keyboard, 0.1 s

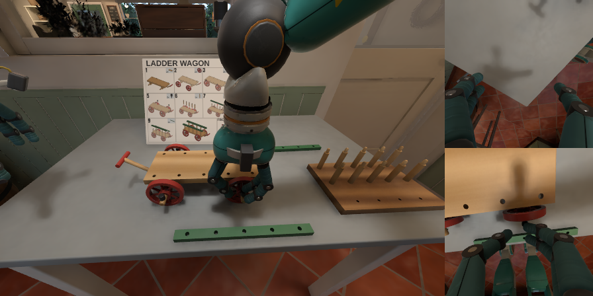R 32 236 185, 0 100 2, 100 0 -4, 18, tips 0 -19 146, 12 15 145, -12 18 146. L -396 170 223, 0 100 1, 58 0 -82, 118, tips 0 69 145, 12 -67 147, -12 -67 147. Base. Head -3 36. Camera 1051, 0 58 81, 100 0 0

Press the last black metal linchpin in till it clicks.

R> f1 z2
